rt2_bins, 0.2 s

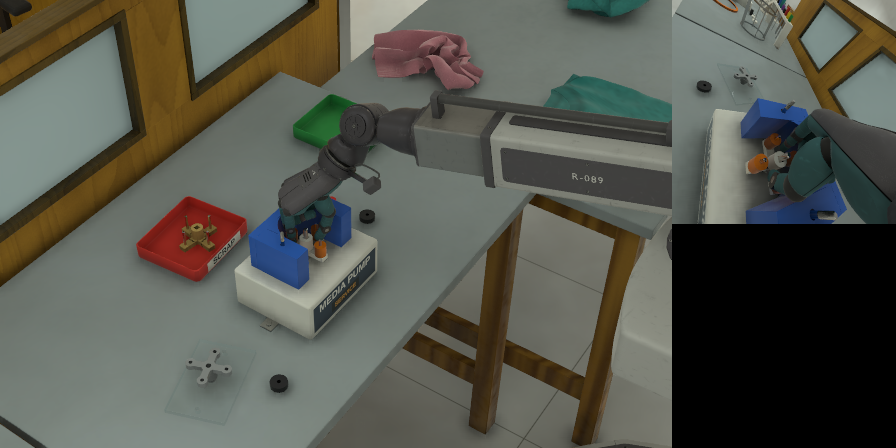R 674 159 118, 0 -1 -100, 65 76 0, 13, tips 15 24 122, 15 70 123, 7 33 76, -8 29 70, -18 30 62. Base. Camera -128 1194 1337, 43 -60 -67, -82 -57 -2

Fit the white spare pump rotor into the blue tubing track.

0 128 128 128 128 128 128 217 128 125 128 128 129 128 128 127 126 128 129 130 128 129 131 128 128 128
